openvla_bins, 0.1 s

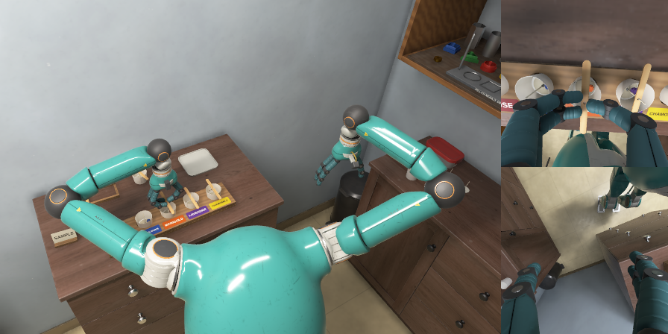R 288 30 1276, -4 72 69, -98 11 -16, 126, tips 0 -75 146, 12 74 147, -12 74 147. L -284 123 1352, -4 73 68, 85 -33 40, 4, tips 0 11 129, 12 -10 131, -12 -10 131. Base. Camera 1099, 4 -72 -69

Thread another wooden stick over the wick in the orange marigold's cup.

128 128 128 128 128 128 255 128 128 128 128 128 128 128 128 128 128 129 129 128 128 128 0 128 128 128 128 128 128 128 128 128 128 128 128
